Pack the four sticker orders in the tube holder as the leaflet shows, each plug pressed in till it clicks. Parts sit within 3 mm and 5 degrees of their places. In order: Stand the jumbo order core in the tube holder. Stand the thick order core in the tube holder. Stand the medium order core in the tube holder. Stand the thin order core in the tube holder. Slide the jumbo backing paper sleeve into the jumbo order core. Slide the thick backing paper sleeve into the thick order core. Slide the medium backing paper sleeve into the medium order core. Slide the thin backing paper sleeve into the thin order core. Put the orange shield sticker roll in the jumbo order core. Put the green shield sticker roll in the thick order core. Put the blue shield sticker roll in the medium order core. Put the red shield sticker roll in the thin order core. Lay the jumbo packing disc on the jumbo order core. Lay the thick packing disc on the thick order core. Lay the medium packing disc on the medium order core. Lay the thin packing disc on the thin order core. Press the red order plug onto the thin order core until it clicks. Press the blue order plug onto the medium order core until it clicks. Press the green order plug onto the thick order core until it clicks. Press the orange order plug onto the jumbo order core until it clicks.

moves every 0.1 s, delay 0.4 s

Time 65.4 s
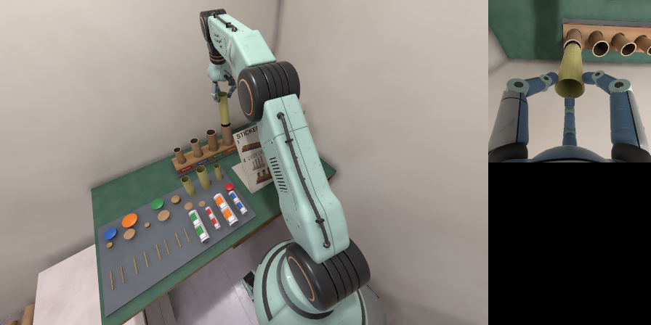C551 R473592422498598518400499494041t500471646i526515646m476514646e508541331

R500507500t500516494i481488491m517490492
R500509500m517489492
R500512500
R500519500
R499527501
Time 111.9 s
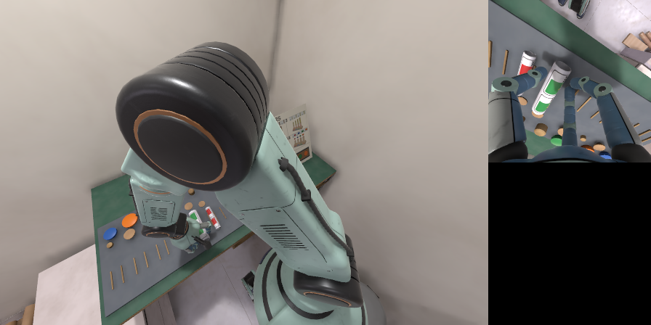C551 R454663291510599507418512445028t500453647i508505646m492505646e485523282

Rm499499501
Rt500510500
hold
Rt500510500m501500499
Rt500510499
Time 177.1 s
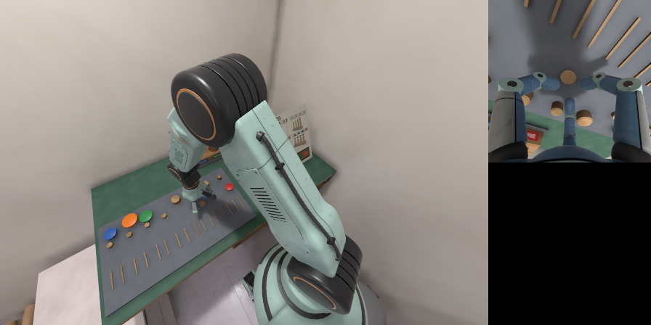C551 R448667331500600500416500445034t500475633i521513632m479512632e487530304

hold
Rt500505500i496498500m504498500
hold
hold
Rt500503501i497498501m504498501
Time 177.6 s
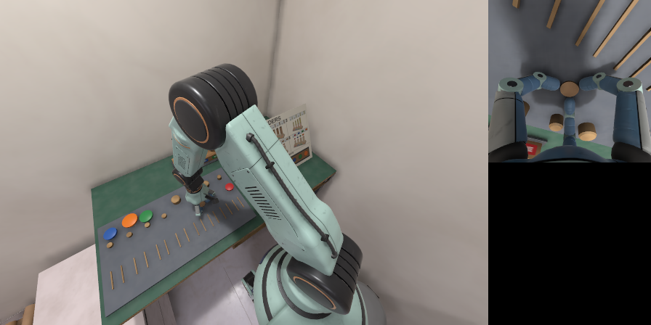C551 R450673330500600500416500445033t500475632i521512632m479512632e485534306

Ri497498501m504498501
Rt500498501i497498501m500500501
Rt500500499i499499499m502499499
Rt500502498i496498497m504497497
hold
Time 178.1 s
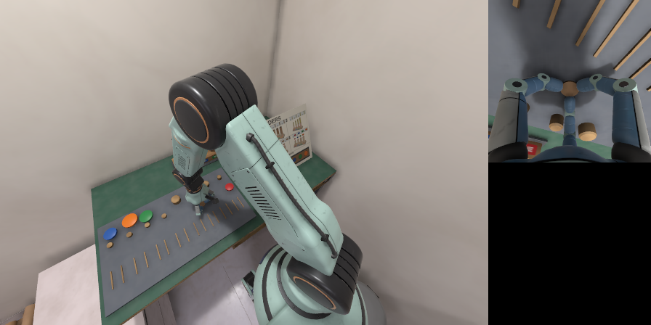C551 R449673331499600500416500445023t500480633i517510633m483510633e485534306

hold
R500498500
R500492500
R499483503
R496473507500501500500
R490467517500502500500
R482463530500503500500
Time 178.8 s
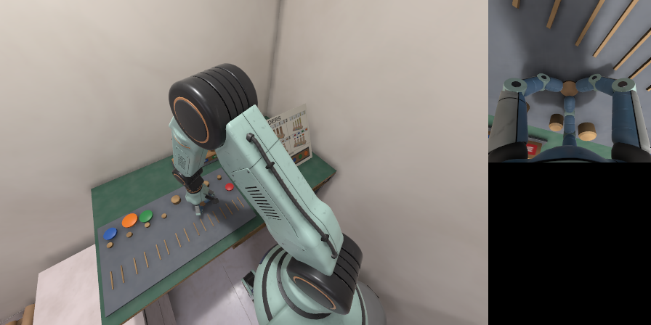C551 R450672330500600500416500445023t500480632i517510632m483509632e486533306

R476464541500504499500
R472467547500505499500
R471473549500505500500
R470477550500505500500
R470480551500505500500
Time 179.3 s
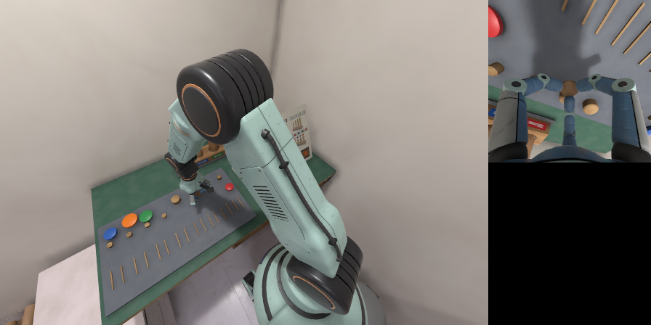C551 R444656340499600500414500448023t500480632i517510632m483509632e490529305

R469483552501505501500
R470486549501504501500
R472490546501503500500
R478495536
R486500524
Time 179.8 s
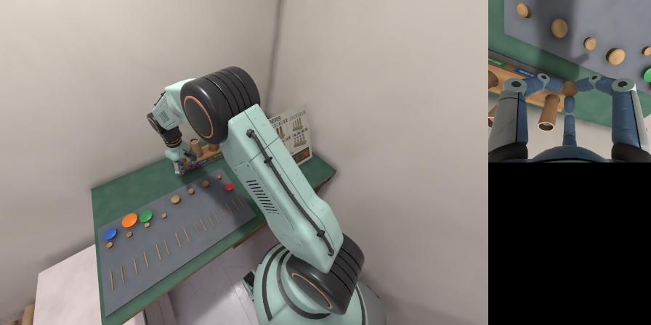C551 R429643365501600499410500456023t500480632i517510632m483509632e486539313

R493502513
R497502505
hold
hold
hold
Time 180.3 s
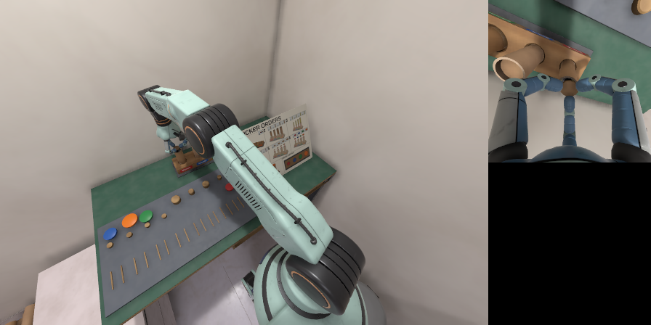C551 R417638387501600500408500460023t500480632i517510632m483509632e477564325

hold
hold
hold
R500504500
R500508500
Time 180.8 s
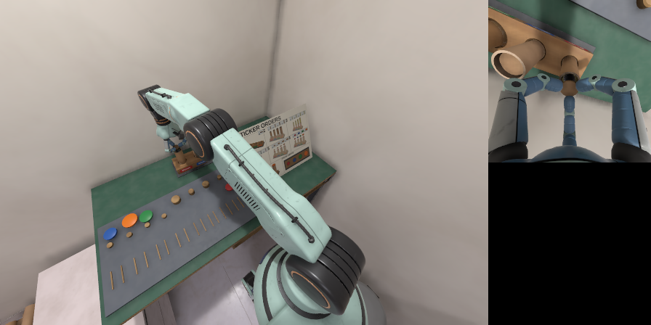C551 R416639387500600500408500460023t500480632i517510632m483509632e476564326

R500508500
R500506500
R500505500
R500504500
hold
R500501500
Rm505499497
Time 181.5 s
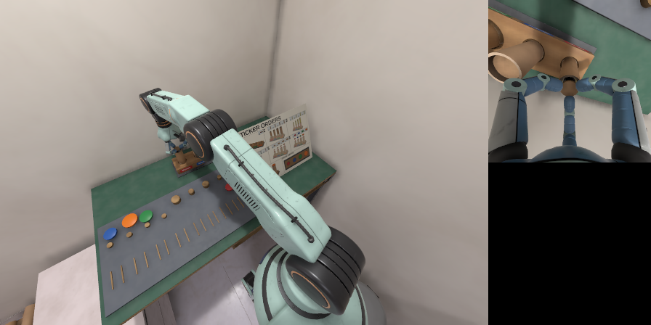C551 R416642387500600500408500460023t500480632i517510632m483509632e476565326

hold
Rt500502499i497498499m504499498
Rt500501500i499500500m501499500
Rt500499500i501501500m499500500
Rt500496500i503502500m497501500
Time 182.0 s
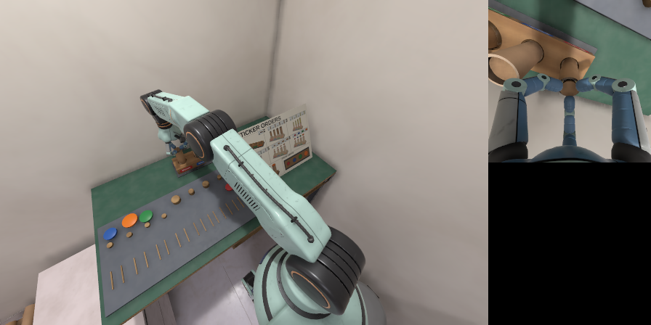C551 R416643387500600500408500460023t500480632i517510632m483510632e476565326

Rt500494500i505503500m495503500
Rm495503500
Ri503502500
hold
hold
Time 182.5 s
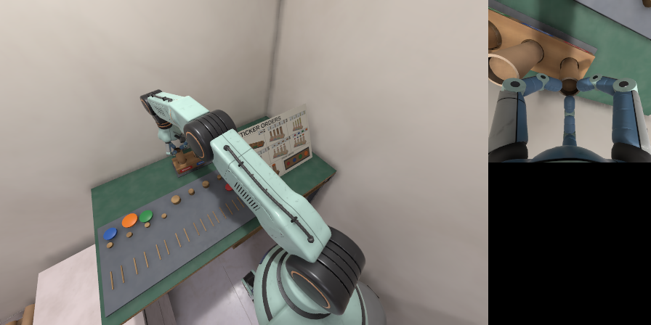C551 R416643387500600500408500460027t500478632i519511632m482510632e476565326

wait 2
R500487500
R500475500
R501473499
R501480499
R500488500
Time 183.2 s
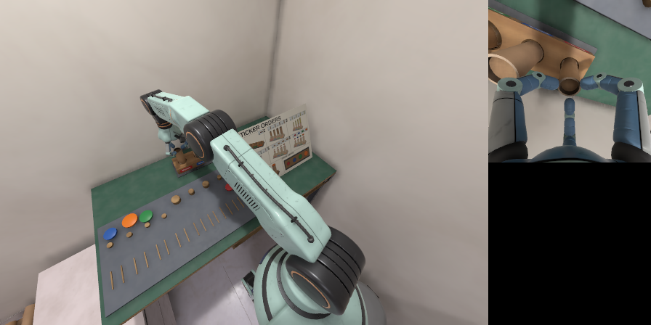C551 R416641387500600500408500460036t500474632i522513632m478513632e476565326

hold
hold
hold
Rt500500501m499501501
Rt500494506i506503506m494504506
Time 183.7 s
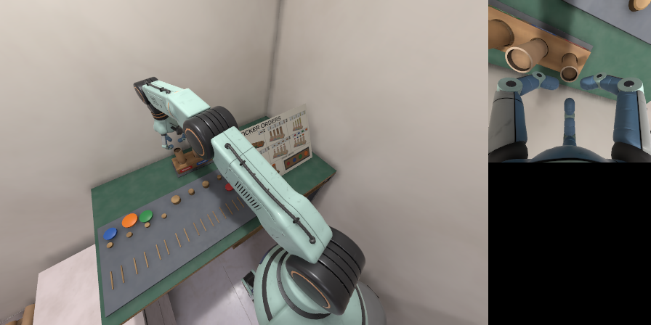C551 R416632387500600501408500460036t500474632i522513632m478513632e477562325

Rt500478514i521512514m479512514
Rt500458515i533519515m467519515
Rt500458508i538522508m462522508
Rt500466500
Ri518510498m483510498
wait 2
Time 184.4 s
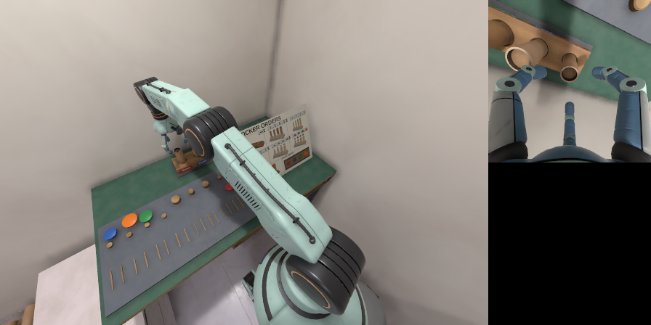C551 R416632387500600500408500460095t500443649i547527648m453527648e477563325

R503497498500501500500t500505500i495497499m505497499
R507495496t500515500i489494500m510494500
R514496493m509495500
R519499489499501500500t500509500i490495500m509495500
R525501486t500505500i490495500m509495500
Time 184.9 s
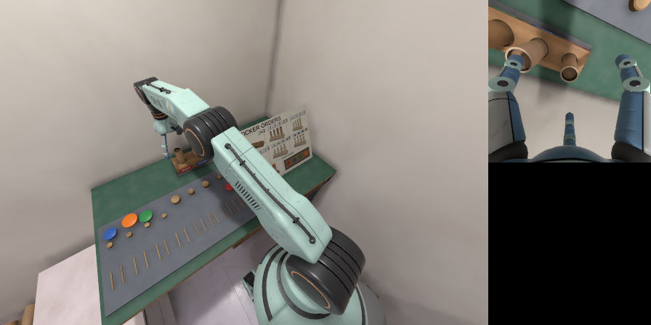C551 R417632387500600500408500461142t500419647i570540647m431540647e477561325

R529504484500502500500t500504500i490494500m509495500
R530505483500502500500t500504500i490494500m509495500
R530506483500502500500t500506500i490494500m509495500
R530508483500503500500t500507500i490494500m509494500
R530509483500503499500t500508500i490494500m509494500
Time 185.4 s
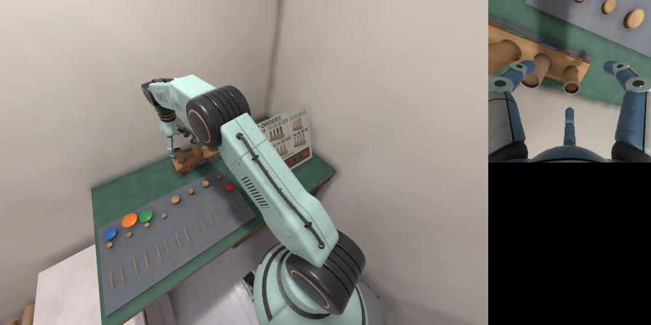C551 R426631382500600500408500462112t500435647i554532647m445532647e483549321

R530509483500503499500t500508500i490494500m510494500
R529510483499503500500t500508500i490494500m510494500
R529511483499503500500t500508500i490494500m511494500
R529512484500502499500t500510500i495497500m509495500
R528512484500502499500t500512500i496498500m505497500
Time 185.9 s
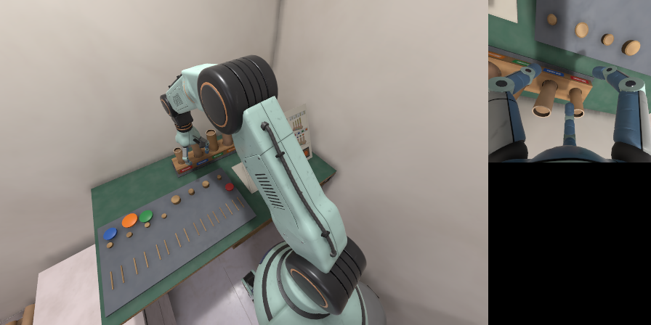C551 R444636371500600501406500467081t500446647i538522647m459523647e495531313

R528513484500503500500t500512500m503498500
R528514485500503500500t500503499i494497499m506497499
R528515485499502499500t500511496i484491494m517491494
R527517485499502499500t500506498i495497498m505497498
R525518485500502500500t500512497i490494496m510494496
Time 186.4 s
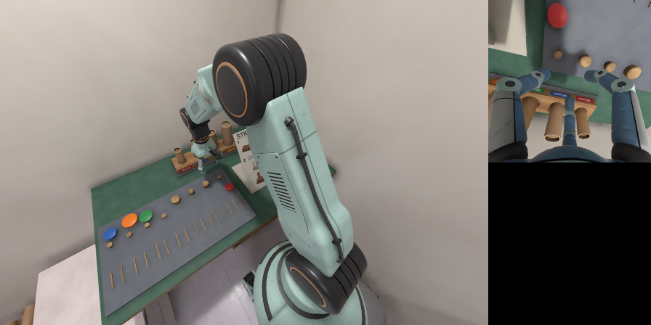C551 R460642362499600501404500472055t500462647i529517647m470517647e502524308

R522519487500502500500t500498502i509505503m491505503
R518519490m491505503
R513518493500501499500
R509516495
R505513498
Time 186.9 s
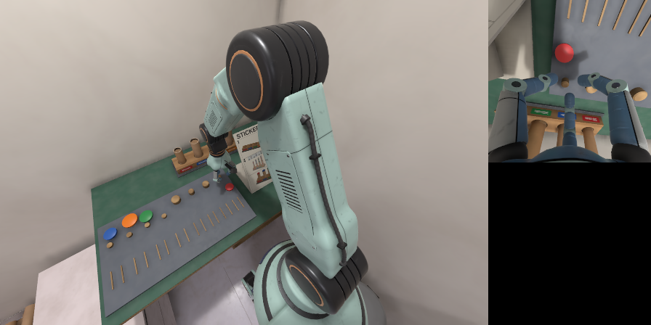C551 R474652354499600500403500476031t500473644i519511644m481511644e506522308

R502509499
hold
R500502500
hold
R500500500
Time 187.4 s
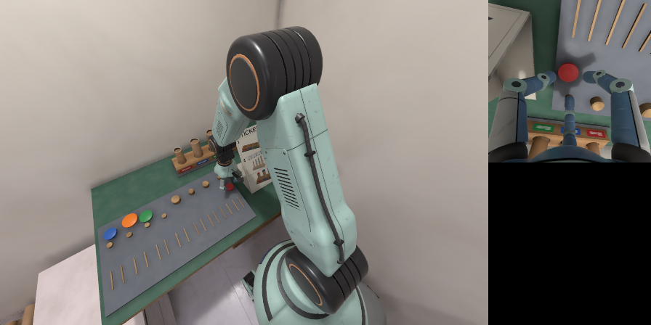C551 R478659351500600500403500477049t500467647i528516646m472516647e505524311

hold
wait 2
R502509499
R503518498
R503520499
R501516500
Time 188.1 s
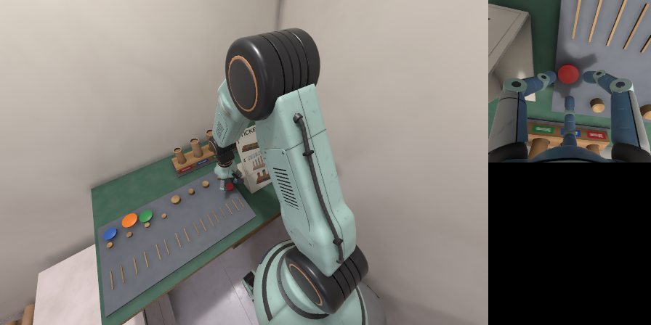C551 R478660351500600500403500477049t500467647i528516646m472516647e505524311

R500509500
hold
R500500500
hold
Rt500505500i496498500m505497500
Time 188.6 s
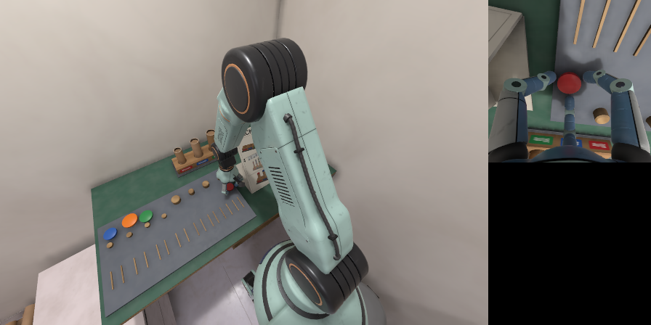C551 R479668351500600500403500477049t500467647i528516646m472516647e503529315

hold
Rt500505500i496498500
Rt500505500i496498500m505497500
Rt500505500i496498500m505497500
Rt500501500i496497500m501500500
Rt500510496i487492495m513492494
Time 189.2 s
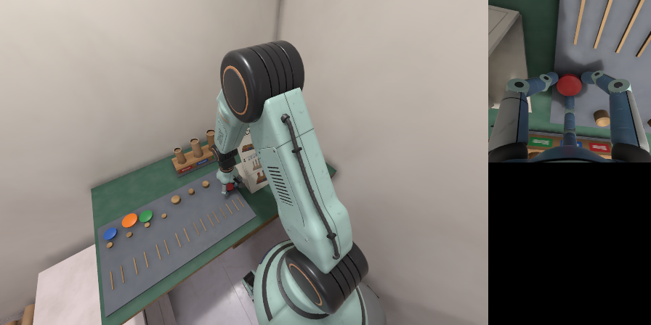C551 R479668351500600500403500477040t500472647i525514646m476514647e503529315

Rt500521490i475485485m526485484
R499499500t500523489i473484483m528484482
R496489502t500520491i476486486m525486486
R490478506
R477471513500499500500
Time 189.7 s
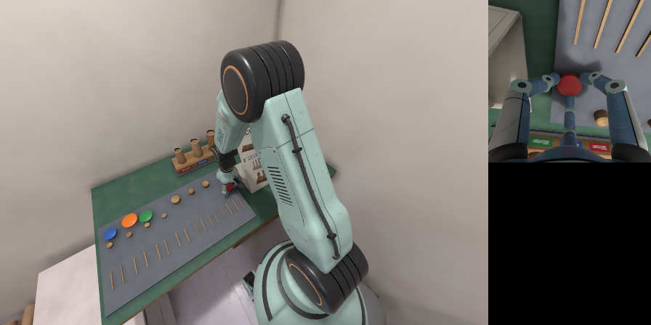C551 R479668351500600500403500477034t500475646i522513647m479512646e503529315

R464468520500497500500
R457468524500496500500
R455469525500496500500t500523489i473484484m527485484
R454470526499496501500t500525487i470482480m530483481
R454471526500496501500t500528485i468481477m533481478
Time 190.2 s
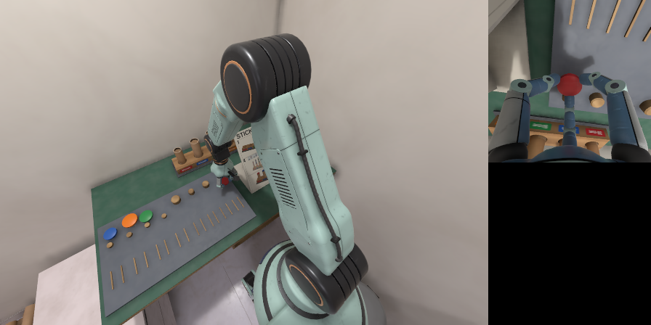C551 R470656356500600500403500475033t500475646i522513646m479512646e502526311

R453474527500495500500
R451476527500495500500i468480477
R450478528500496501500
R451482528501496501500
R455490526501497501500
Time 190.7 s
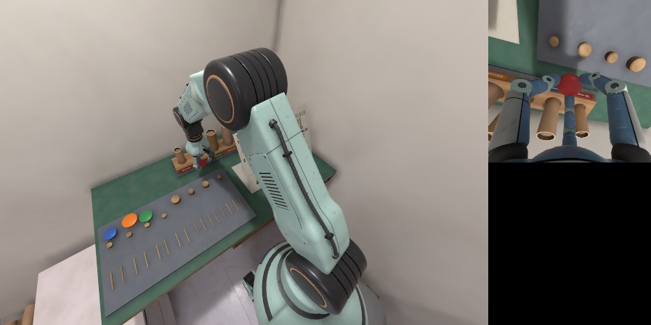C551 R445640371501600500406500467033t500475646i521513646m479512646e494533314

R460498523500498501500
R473508515
R486514508501499500500
R495510504
Rt500522489i474483483m527485484
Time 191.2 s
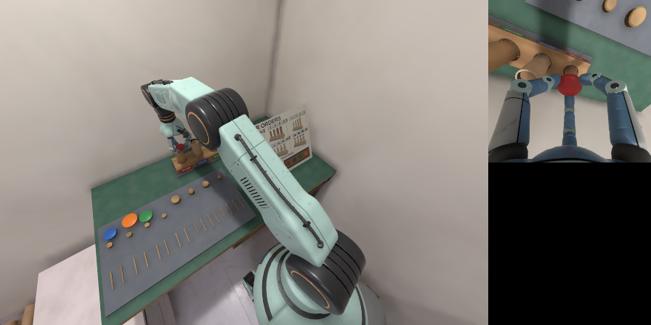C551 R420632385500600500408500461033t500475646i521513646m479512646e480556324

R500501501500500501500t500519491i478484486m524487487
hold
Ri477484486
hold
hold
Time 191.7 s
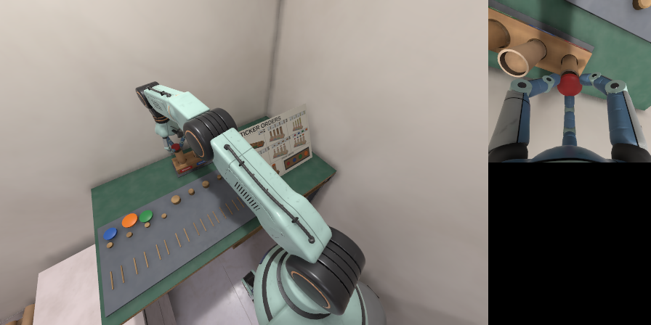C551 R416636387500600500408500460033t500475646i522513646m479512646e477564325

R501504500
R501507500
R500507500
R500506500
R500506500
R500507500
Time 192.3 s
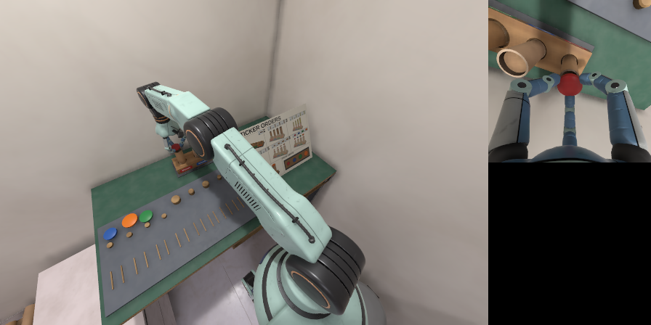C551 R416637388500600500408500460033t500475646i522513646m479512646e477563326

R500507500
R500507500
R500509500t500522489i473483483m526484484
R500510500t500525487i470482480m529482481
Rt500527485i468480477m532481478
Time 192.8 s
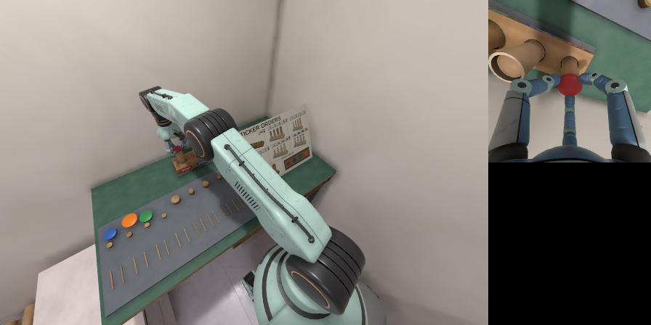C551 R416640388500600500408500460033t500475646i522513646m479512646e477564326

Rt500527486i468480478
R500505500
R500500500
R500497500
R500495500
R500494500499500499500t500522490i474483484m526484485
